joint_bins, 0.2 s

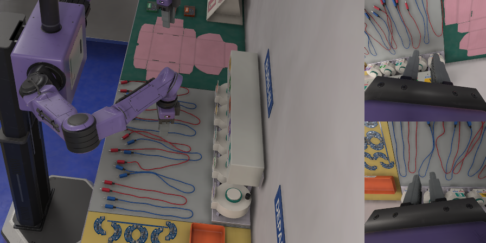R joints 115 54 73 112 -40 -107 78, 461 -205 1079, -1 0 -100, -21 98 0, 20. L joints 155 60 49 115 -24 -109 57, 428 260 1195, 10 -5 -99, 39 92 0, 28. Torso joints 799. Base. Camera 500 -1442 2329, 1 72 -70, 99 7 9

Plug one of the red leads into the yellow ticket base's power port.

105 108 127 114 102 149 117 55 116 172 129 146 101 116 111 75 128 128 128 128
